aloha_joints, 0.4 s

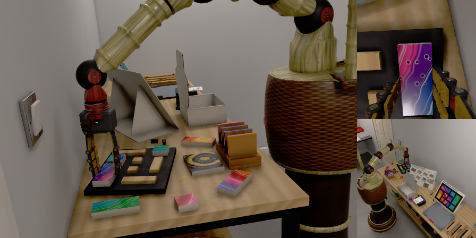R joints -26 61 13 53 0 53 120, 734 347 886, 0 -1 -100, 100 -6 0, 49. Torso joints 324. Base. Camera 451 1271 1307, 6 -95 -29, -100 -4 -8
[-0.459, 1.070, 0.226, 0.917, -0.008, 0.926, 2.097, 0.37, 0.324, 0.000, 0.000, 0.000]

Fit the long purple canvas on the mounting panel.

[-0.459, 1.076, 0.223, 0.911, -0.008, 0.931, 2.097, 0.49, 0.324, 0.000, 0.000, 0.000]
